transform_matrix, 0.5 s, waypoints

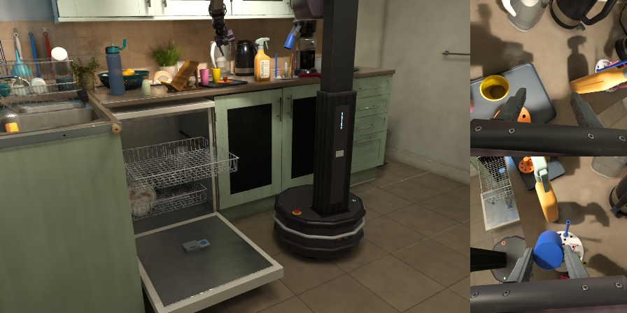R 510 -83 1183, -2 55 -84, 100 -7 -7, 46. L 494 353 1105, 46 -43 -78, -27 -90 34, 70. Base. Camera -1645 1081 1219, 89 -31 -33, -34 -94 -3
right matrix: 0.097 0.995 -0.017 0.510 0.834 -0.072 0.548 -0.083 0.544 -0.067 -0.836 1.183; gripper: 0.046
left matrix: 0.845 -0.267 0.463 0.494 -0.052 -0.903 -0.427 0.353 0.532 0.336 -0.777 1.105; gripper: 0.070
base: 0.000 0.000 0.000

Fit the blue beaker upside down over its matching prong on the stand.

right matrix: 0.085 0.996 0.014 0.522 0.969 -0.086 0.231 -0.095 0.231 -0.006 -0.973 1.173; gripper: 0.045
left matrix: 0.860 -0.264 0.437 0.536 -0.228 -0.964 -0.134 0.425 0.457 0.016 -0.889 1.061
